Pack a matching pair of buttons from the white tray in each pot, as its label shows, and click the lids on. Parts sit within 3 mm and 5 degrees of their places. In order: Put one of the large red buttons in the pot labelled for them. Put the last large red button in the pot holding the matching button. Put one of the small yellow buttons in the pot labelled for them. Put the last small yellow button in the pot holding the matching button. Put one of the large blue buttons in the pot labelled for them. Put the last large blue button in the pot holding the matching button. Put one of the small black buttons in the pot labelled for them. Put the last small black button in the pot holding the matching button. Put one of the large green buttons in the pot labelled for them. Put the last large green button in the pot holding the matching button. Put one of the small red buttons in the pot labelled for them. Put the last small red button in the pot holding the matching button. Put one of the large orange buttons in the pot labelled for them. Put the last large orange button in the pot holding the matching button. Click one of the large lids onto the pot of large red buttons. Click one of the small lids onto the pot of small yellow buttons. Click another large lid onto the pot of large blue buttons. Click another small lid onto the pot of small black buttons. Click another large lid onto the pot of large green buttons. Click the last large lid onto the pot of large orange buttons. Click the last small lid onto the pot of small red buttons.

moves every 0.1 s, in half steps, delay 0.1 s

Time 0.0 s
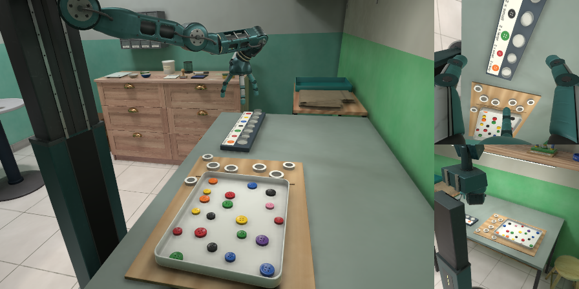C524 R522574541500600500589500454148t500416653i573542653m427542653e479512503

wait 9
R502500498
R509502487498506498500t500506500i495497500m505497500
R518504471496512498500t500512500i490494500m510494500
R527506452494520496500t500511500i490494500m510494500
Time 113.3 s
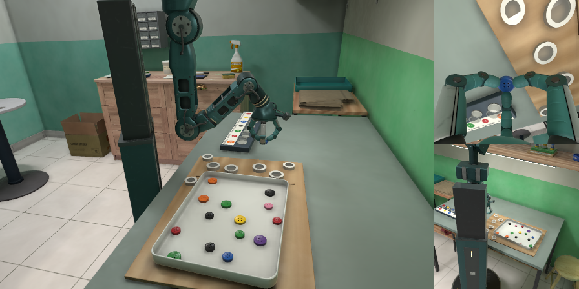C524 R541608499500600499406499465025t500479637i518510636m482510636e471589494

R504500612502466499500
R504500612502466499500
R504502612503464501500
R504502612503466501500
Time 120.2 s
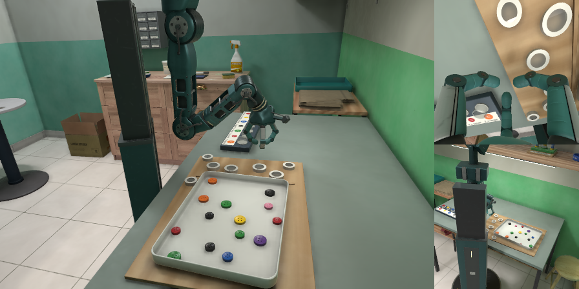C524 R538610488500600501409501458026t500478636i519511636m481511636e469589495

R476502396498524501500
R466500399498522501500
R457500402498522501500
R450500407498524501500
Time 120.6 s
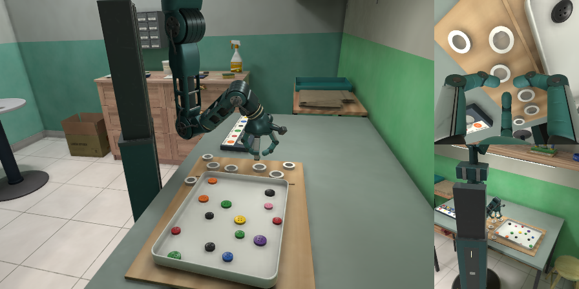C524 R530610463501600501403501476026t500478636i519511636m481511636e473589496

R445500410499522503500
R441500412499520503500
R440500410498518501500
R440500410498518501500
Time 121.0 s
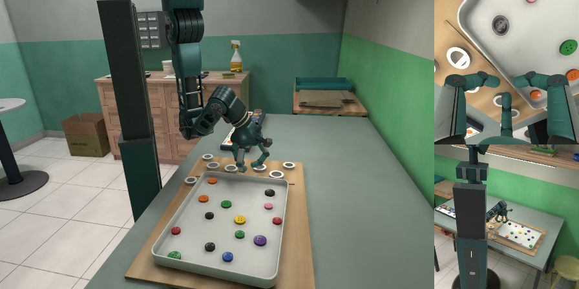C524 R519610446501600501400501490026t500478636i519511636m481511636e475589493

R438500410499520503500
R439500412499520503500
R441500412499516503500
R441500412499514503500
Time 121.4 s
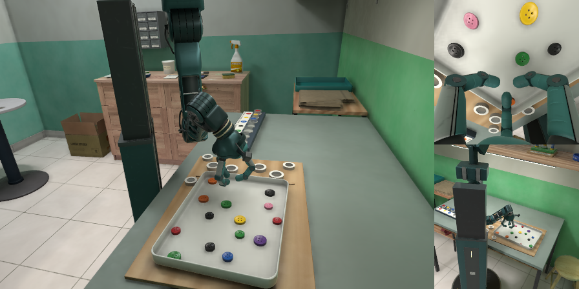C524 R505610427501600500400501504026t500478636i519511636m481511636e477588483

R445506417498510501500
R450514426498506501500
R461524443
R474532464
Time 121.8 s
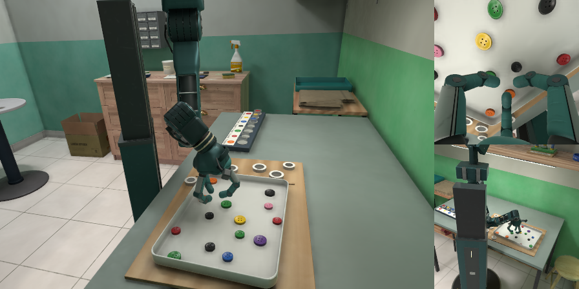C524 R493613408500600500401500511026t500478636i519511636m481511636e475585469

R488530483
R496520495
R500510500
R500504500
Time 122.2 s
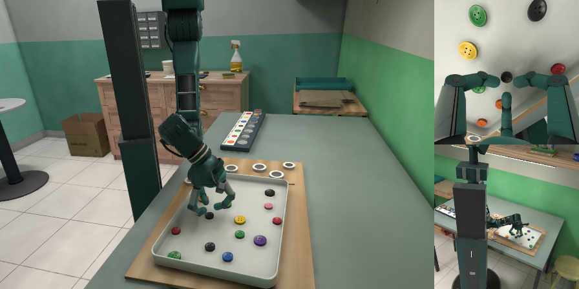C524 R491617406500600500401500511026t500478636i519511636m481511636e474585469

hold
hold
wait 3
R500504500500498500500
R500512500500494500500
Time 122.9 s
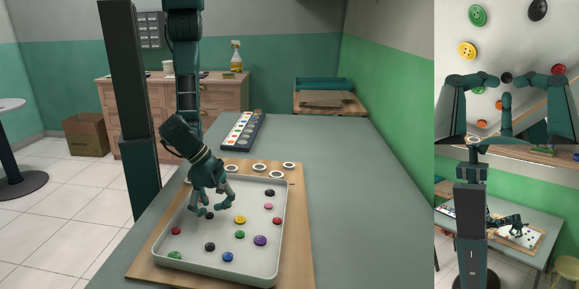C524 R491618406500600500401500510026t500478636i519511636m481511636e474585469

R500520500500494500500
R500522500500494500500
R500518500
R500512500500498500500
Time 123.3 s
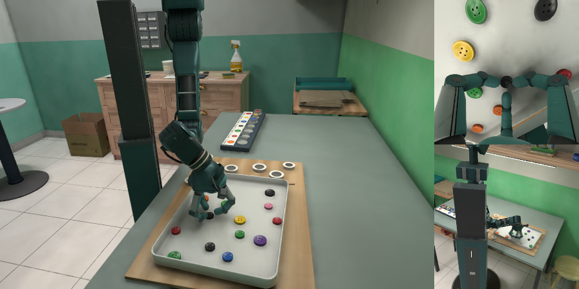C524 R491622406500600500400500506026t500478636i519511636m481511636e474585469

R500506500
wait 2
Rt500503500i498499500m502499500
R500500500t500505500i496498500m504498500
Rt500505500
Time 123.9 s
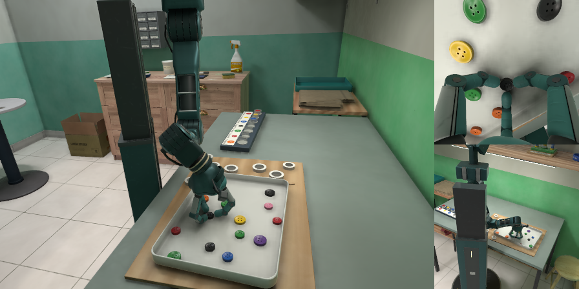C524 R491623406500600500400500506025t500480636i518510636m482510636e474585470

Rt500504500i496498500m504498500
Rt500499500i500500501m500500501
Rt500501498i497498498m503498498
Rt500502498i496498497m504498497
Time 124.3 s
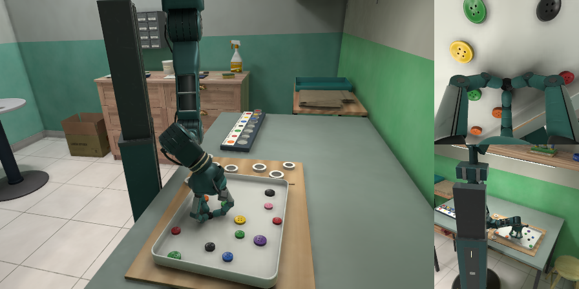C524 R491623406500600500400500506019t500483636i516509637m484509637e474585470

Rt500503498i495497497m505497497
Rt500504498
Ri494496496m506496496
Rt500505498i493496496m507496496
Rt500505497i492496495m508496495
R500498500t500506497i492495495m508495495
R500494500
R500486500t500506496i491495494m509495494
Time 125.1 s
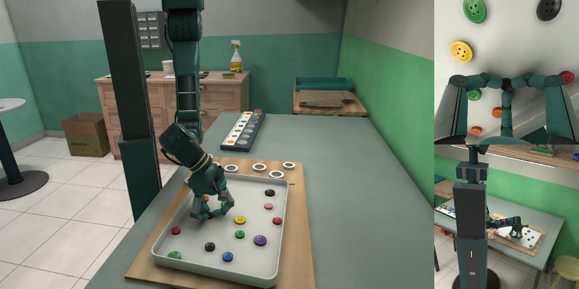C524 R491623406500600500400500506019t500483636i515509636m484509636e474585470

R500476500
R503454503500502500500
R509438510500506500500
R528444537500506500500
